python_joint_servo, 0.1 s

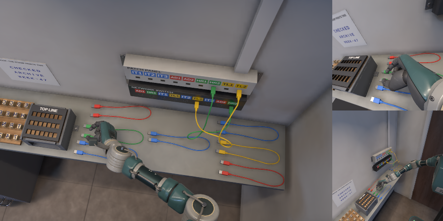R joints 56 25 -86 89 20 -31 114, 579 138 922, 1 77 -64, 100 -7 -7, 9, tips 15 29 124, 15 64 125, 6 44 74, -10 40 67, -21 39 60. Torso joints 791. Base. Camera 247 -204 2076, 38 6 -93, 16 -99 0
arm.servo_j([0.976, 0.432, -1.498, 1.545, 0.357, -0.537, 1.985])
arm.gripper.move(0.009)
arm.move_thumb(0.015, 0.029, 0.124)
arm.move_index(0.015, 0.064, 0.125)
arm.move_middle(0.006, 0.044, 0.074)
arm.move_ring(-0.010, 0.040, 0.067)
arm.move_little(-0.021, 0.039, 0.060)
torso.move(0.791)
base.move(0.000, 0.000, 0.000)

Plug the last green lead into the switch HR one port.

arm.servo_j([1.004, 0.407, -1.575, 1.477, 0.341, -0.473, 1.924])
arm.move_ring(-0.010, 0.040, 0.066)
base.move(0.000, 0.000, -0.001)
